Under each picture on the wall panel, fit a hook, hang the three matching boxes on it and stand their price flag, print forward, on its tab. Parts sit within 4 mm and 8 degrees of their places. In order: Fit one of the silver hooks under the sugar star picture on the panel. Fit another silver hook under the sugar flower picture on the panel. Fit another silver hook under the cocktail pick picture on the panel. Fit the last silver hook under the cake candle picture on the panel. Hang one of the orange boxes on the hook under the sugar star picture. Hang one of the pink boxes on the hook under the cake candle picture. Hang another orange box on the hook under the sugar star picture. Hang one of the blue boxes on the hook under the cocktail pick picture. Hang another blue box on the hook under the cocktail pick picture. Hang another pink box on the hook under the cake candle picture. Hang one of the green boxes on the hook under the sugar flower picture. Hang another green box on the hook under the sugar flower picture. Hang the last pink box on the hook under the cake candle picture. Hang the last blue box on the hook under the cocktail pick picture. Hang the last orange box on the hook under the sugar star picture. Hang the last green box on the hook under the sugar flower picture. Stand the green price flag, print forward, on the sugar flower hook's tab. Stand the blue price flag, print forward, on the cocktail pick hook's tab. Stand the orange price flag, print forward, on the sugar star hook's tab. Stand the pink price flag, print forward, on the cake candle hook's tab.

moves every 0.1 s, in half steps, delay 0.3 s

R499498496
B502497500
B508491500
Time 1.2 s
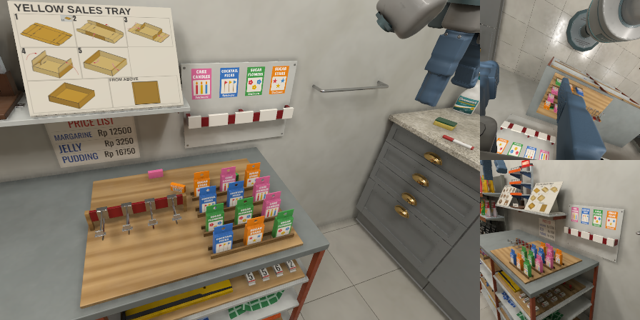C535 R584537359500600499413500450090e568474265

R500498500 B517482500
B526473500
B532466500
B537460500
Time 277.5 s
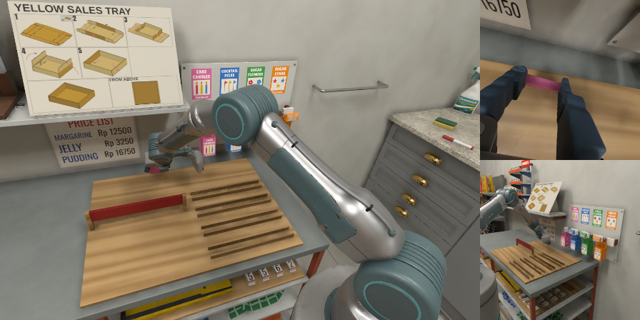C535 R439660464487576563598500520055e508554374

R576462430499580498500
R575462428499580498500
R574462427499580498500
R574462427499580498500
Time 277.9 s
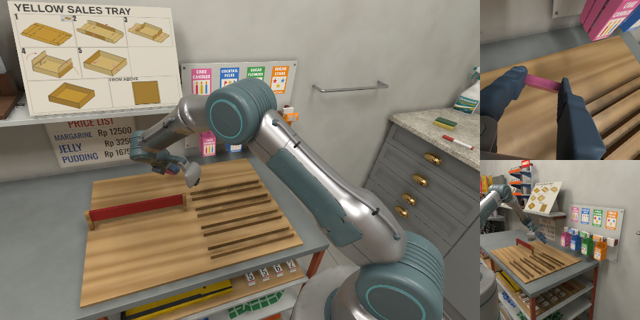C535 R454652450522577560593501464055e506549366

R571462426497578499500
R570462424497578499500
R570462424497580499500
R567462424499580498500
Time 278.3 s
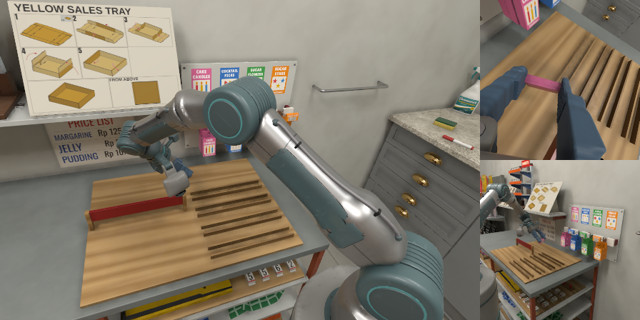C535 R469644434552576538558501419055e506548364

R565462425499580498500
R555462432497580499500
R545462441497580499500
R531462453497578499500
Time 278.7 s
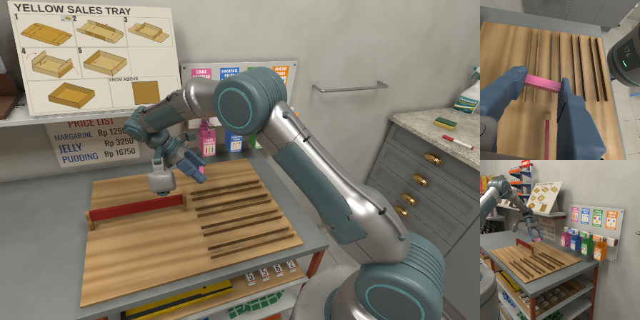C535 R483636418564577503504501400055e511543366

R518460462497578499500
R510460472498580501500
R503462479498580501500
R496462486498578501500
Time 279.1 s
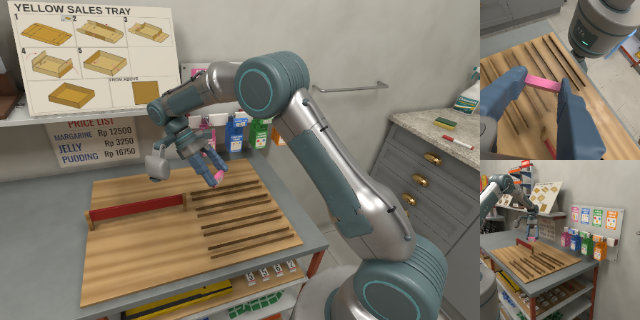C535 R491630407558577472455501411055e520536369

R489462491498578501500
R487460494498578501500
R484460498498576501500
R481460503500576500500
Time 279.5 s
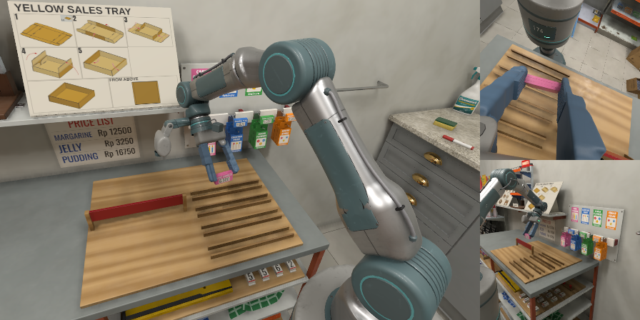C535 R492621401528577442410500457055e530530373

R478462507500576500500
R477462508500576500500
R475464512500576500500
R472468516501578502500
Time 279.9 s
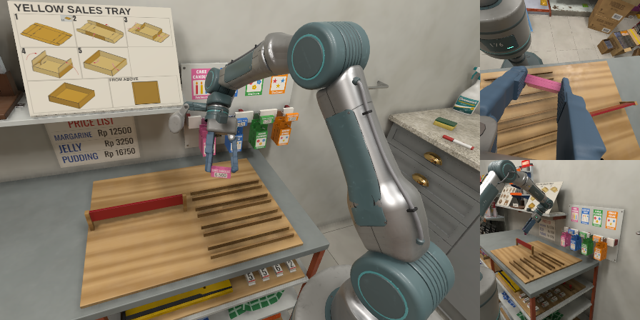C535 R488613401491576436401501514055e542522371

R472472519501576502500
R468480524500576500500
R461492528500574500500
R450516536500564500500
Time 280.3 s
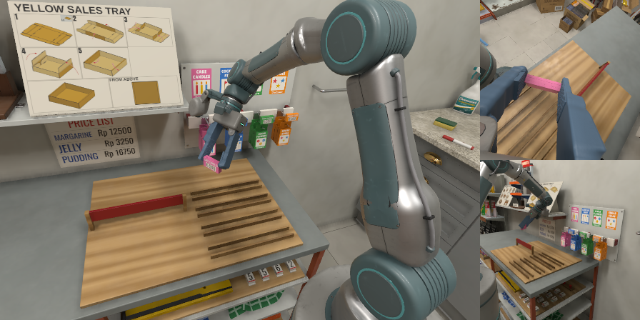C535 R482606404457576452425501567055e553513362

R441542542501548502500
R437566542502526499500
R439576541502508499500
R439582538
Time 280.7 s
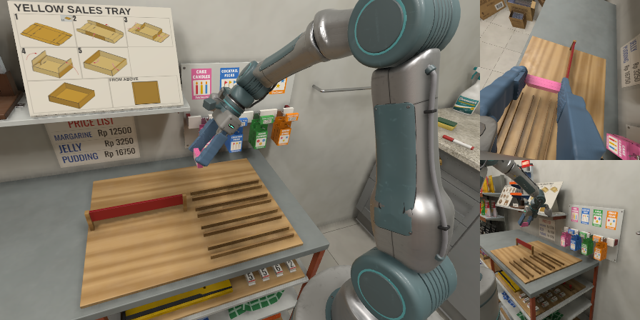C535 R474605410439576480470501596055e557508353

R441582537
R441582537
R441580537
R441582537
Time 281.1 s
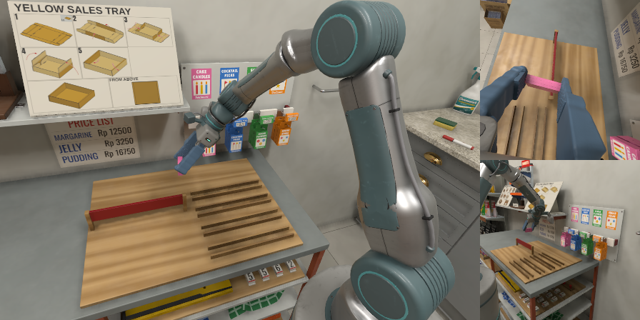C535 R460621420437577488482501598055e546516364

R439582538
R439582538
R444580538
R452574530
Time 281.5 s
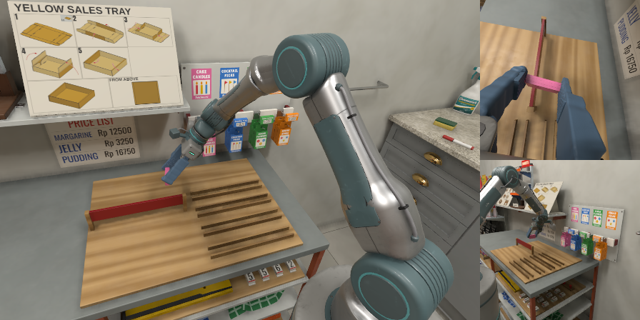C535 R447639429437577488482501598055e534531376

R464564522
R481550511
R495534503
R502516499
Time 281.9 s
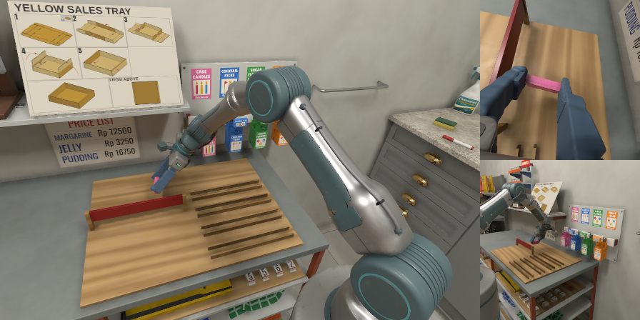C535 R435656437437577487482501598055e524549385

R503504498501500502500
hold
hold
hold
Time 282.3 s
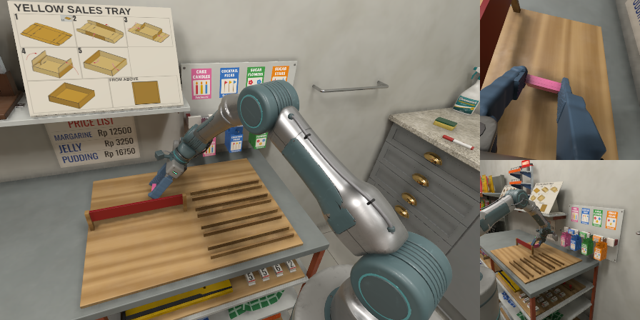C535 R432664439437577488482501598055e521556388

hold
hold
R501496497
hold
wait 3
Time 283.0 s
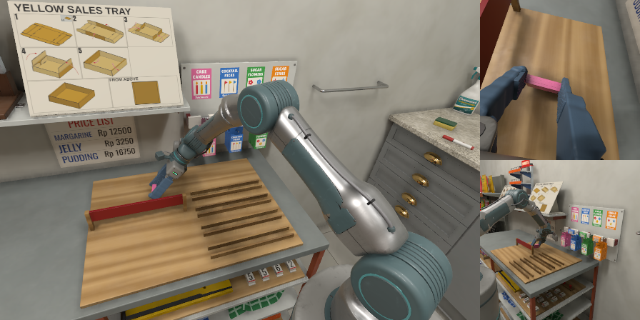C535 R432665439437576488482500598055e521556388

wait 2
R502506499
R502514499
R501516497
R502510499
R502502499500500500500
hold
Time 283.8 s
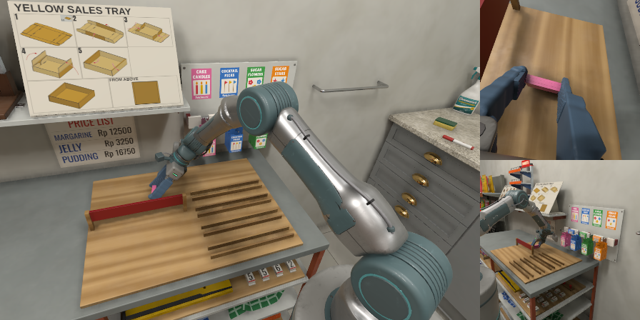C535 R432667439437577488482501598055e520557388

hold
R502500499500500500510
hold
hold
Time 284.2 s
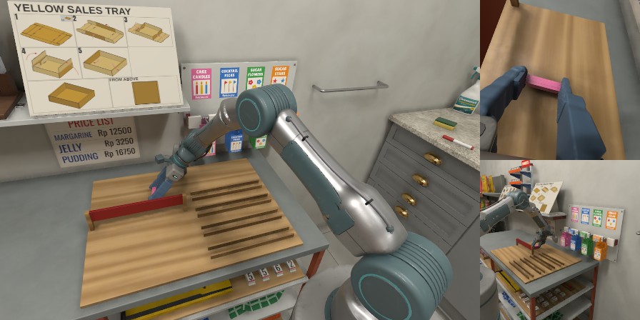C535 R432668438437576488482501598056e520558389

hold
R504480499
R504450502
R515428487500500500468
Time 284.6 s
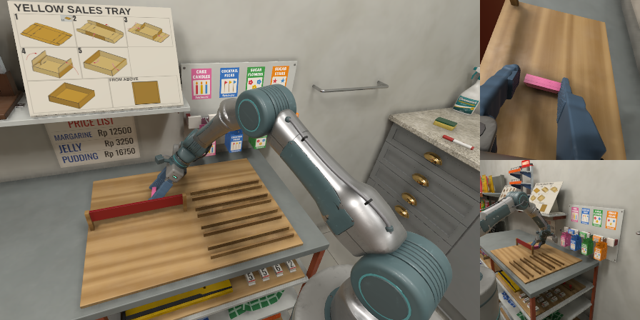C535 R432669439437577487482501598066e520559389

R537422461501498497500
R552424441501496497500
R556426433501494497500
R556428433499492496500
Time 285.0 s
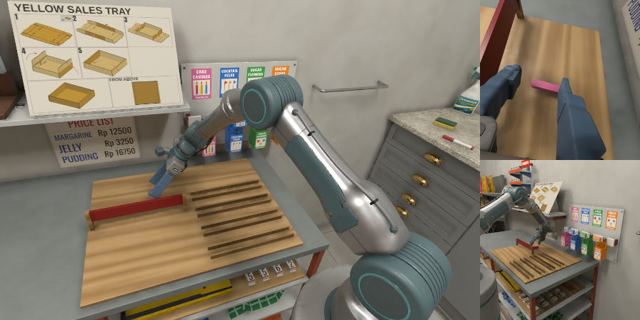C535 R434658437437577488482501598056e522552387

R556428433
R556430433501494497500
R558428432501492497500
R555428432499490496500
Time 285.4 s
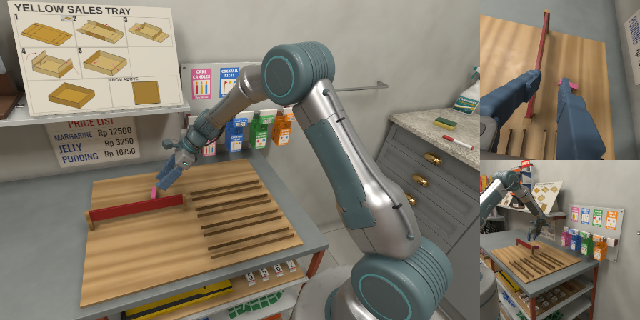C535 R445642423439578486478500598034e530533376

R553428431500490493500
R538436431503476486500
R514450431507456478500
R485472445514442471500
